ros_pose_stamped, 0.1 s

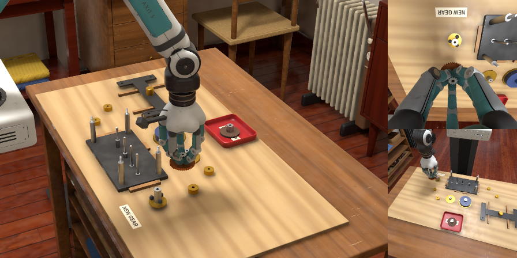R 487 -133 897, 0 -1 -100, 81 58 0, 9, tips 0 -11 146, 12 -5 146, 8 11 146, -8 10 147, -11 -3 146. Base. Camera -70 -1248 1748, 39 75 -53, 89 -46 1
pose: {position: {x: 0.4870, y: -0.1328, z: 0.8969}, orientation: {x: 0.457, y: 0.889, z: -0.004, w: 0.003}}
gripper: {position: 0.0094}
thumb: {thumb_x: 0.0000, thumb_y: -0.0115, thumb_z: 0.1463}
index: {index_x: 0.0124, index_y: -0.0045, index_z: 0.1461}
middle: {middle_x: 0.0080, middle_y: 0.0112, middle_z: 0.1462}
ring: {ring_x: -0.0080, ring_y: 0.0100, ring_z: 0.1470}
little: {little_x: -0.0114, little_y: -0.0034, little_z: 0.1461}
base: {forward: 0.0000, left: 0.0000, turn_left: 0.000}

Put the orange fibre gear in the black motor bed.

pose: {position: {x: 0.4687, y: -0.0847, z: 0.9032}, orientation: {x: 0.457, y: 0.890, z: -0.002, w: 0.000}}
gripper: {position: 0.0171}
thumb: {thumb_x: 0.0000, thumb_y: 0.0113, thumb_z: 0.1311}
index: {index_x: -0.0158, index_y: 0.0081, index_z: 0.1231}
middle: {middle_x: -0.0103, middle_y: -0.0135, middle_z: 0.1230}
ring: {ring_x: 0.0140, ring_y: -0.0160, ring_z: 0.1210}
little: {little_x: 0.0185, little_y: 0.0021, little_z: 0.1231}
base: {forward: -0.0001, left: -0.0001, turn_left: 0.000}
